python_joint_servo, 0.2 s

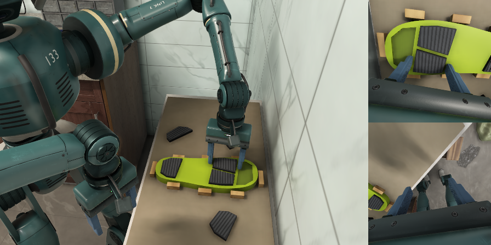R joints 108 19 -105 107 -76 76 85, 388 -23 122, 0 1 -100, -3 -100 -1, 77. L joints -51 128 28 107 109 -51 -27, 438 308 51, 5 -9 -99, -89 -46 0, 70. Torso joints 435. Base. Camera 745 -205 683, -51 57 -64, 75 66 -1
right.servo_j([1.877, 0.338, -1.838, 1.864, -1.334, 1.332, 1.489])
right.gripper.move(0.077)
left.servo_j([-0.897, 2.235, 0.487, 1.875, 1.905, -0.885, -0.468])
left.gripper.move(0.070)
torso.move(0.435)
base.move(0.000, 0.000, 0.000)

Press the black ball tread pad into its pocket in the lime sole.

right.servo_j([1.876, 0.338, -1.839, 1.865, -1.335, 1.332, 1.490])
left.servo_j([-0.871, 2.227, 0.488, 1.883, 1.912, -0.906, -0.470])
